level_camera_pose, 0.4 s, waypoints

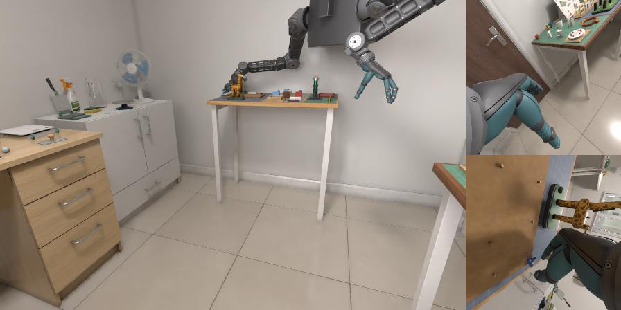R -70 195 1893, -82 55 13, 6 32 -95, 15, tips 15 25 125, 15 68 126, 6 44 74, -10 40 66. L 531 146 982, -8 100 0, -72 -6 69, 96, tips 15 12 123, 21 -106 124, 4 -106 125, -13 -107 122. Base. Camera 1063, -1 34 94, 100 3 0
R483549723418555513506532405015t500500500i500500500m500500500r500500500 L633536495492600500428494569096t500500500i500500500m500500500r500500500 B500500500

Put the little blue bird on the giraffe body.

R479555724418556515507534406015
